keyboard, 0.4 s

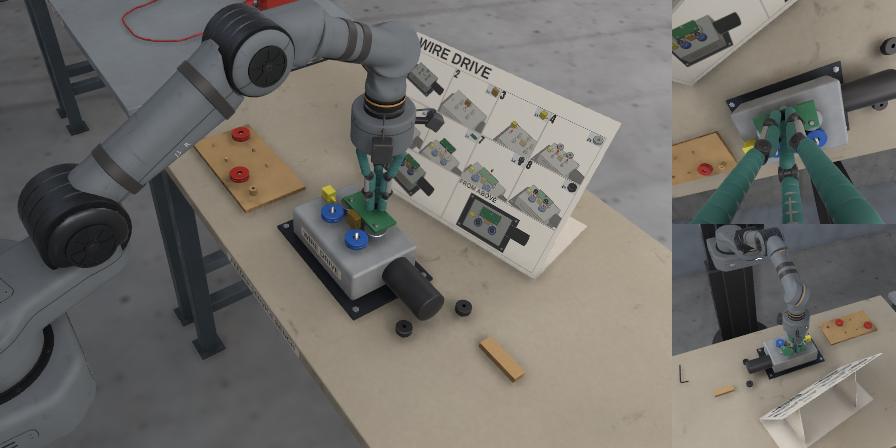R 84 770 843, 0 100 1, 83 1 -55, 9. Base. Camera 877, 1 70 71, 100 -2 0

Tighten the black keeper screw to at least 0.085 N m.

> e18 x9
